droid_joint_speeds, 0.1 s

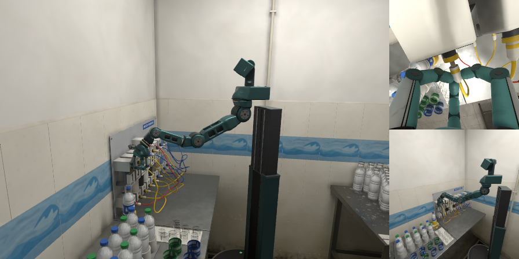R joints -1 56 54 7 -65 163, 736 9 320, 12 -7 -99, -96 -27 -10, 8, tips 0 -9 135, 18 10 139, -7 4 135. Torso joints 828. Base. Camera 814 1433 849, -28 -94 -20, -96 28 1

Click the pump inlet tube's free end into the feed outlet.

[0.03, 0.15, -0.33, 0.03, 0.17, -0.05, 1.00, 0.000, 0.000, 0.000, 0.000, 0.000, 0.000, 0.000, 0.000, 0.000, 0.000, 0.000, 0.000, 0.00]
